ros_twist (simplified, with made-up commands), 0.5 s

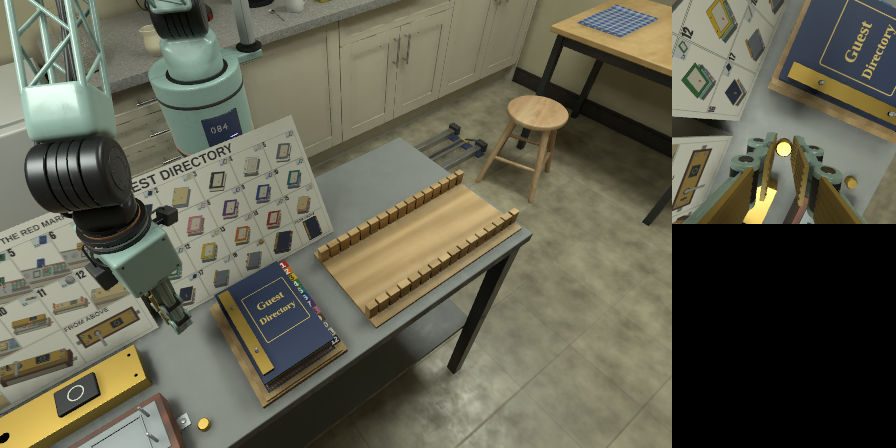R 831 -369 970, 1 -1 -100, 96 27 1, 20. Base. Camera 1310 -313 1618, -56 36 -74, 57 82 -4

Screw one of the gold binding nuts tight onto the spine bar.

twist: {linear: {x: -0.002, y: 0.172, z: -0.005}, angular: {x: 0.00, y: 0.02, z: 1.24}}
gripper: {position: 0.000}
cmd_vel: {linear: {x: 0.000, y: 0.000}, angular: {z: 0.000}}
